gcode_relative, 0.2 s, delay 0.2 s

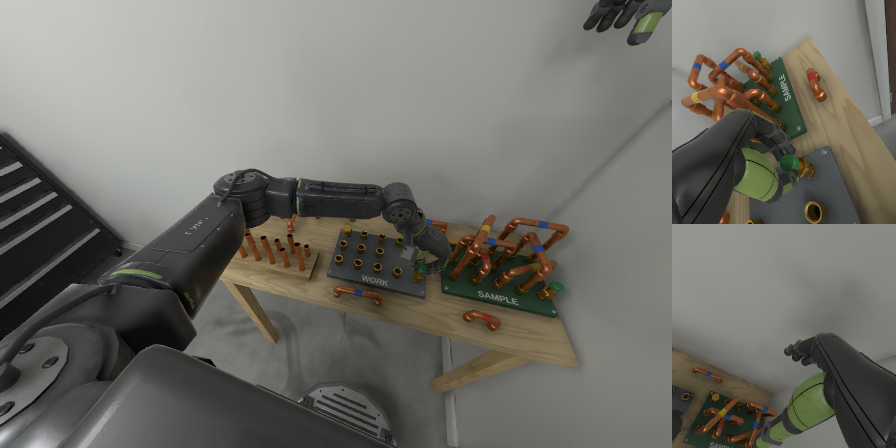R 552 -183 522, 0 0 -100, 100 -4 0, 96, tips 15 -12 123, 21 106 124, 4 106 125, -13 107 122, -28 104 102. L 459 -87 64, 0 1 -100, -22 98 1, 16, tips 16 -30 124, 24 -62 125, 6 -61 125, -10 -40 59, -21 -40 54. Base. Camera 100 24 559, 64 22 -74, 32 -95 0

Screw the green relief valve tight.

T2 G91 G1 X0.3 Y-0.7 Z-0.8 A0.1 B0.0 C-19.6 S1.4
T2 M100 (thumb) -1.0 7.8 4.1
T2 M100 (index) -0.2 -3.5 1.2
T2 M100 (middle) 0.1 -2.6 2.1
T2 M100 (ring) -0.9 -0.6 -1.4
T2 M100 (little) -0.4 -0.9 -1.3
